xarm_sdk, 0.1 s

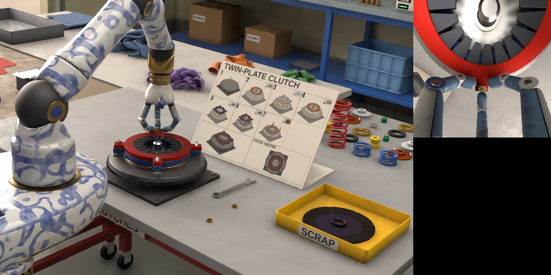R 568 146 102, -1 1 -100, -32 95 1, 24, tips 0 -20 132, 18 10 133, -17 10 133. Base. Camera -733 -1134 822, 71 60 -37, 66 -75 6
arm.set_servo_cartesian([567.6, 146.5, 101.6, 179.5, -0.5, -161.2])
arm.set_gripper_position(144)
arm.move_thumb(0.0, -19.9, 132.1)
arm.move_index(17.7, 9.9, 132.9)
arm.move_middle(-17.5, 9.8, 132.7)
base.move(0.0, 0.0, 0.0)

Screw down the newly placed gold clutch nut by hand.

arm.set_servo_cartesian([567.8, 146.5, 101.3, 179.8, -0.1, -130.2])
arm.set_gripper_position(146)
arm.move_thumb(0.0, -20.3, 132.0)
arm.move_index(17.6, 9.8, 133.0)
arm.move_middle(-17.7, 9.7, 132.9)
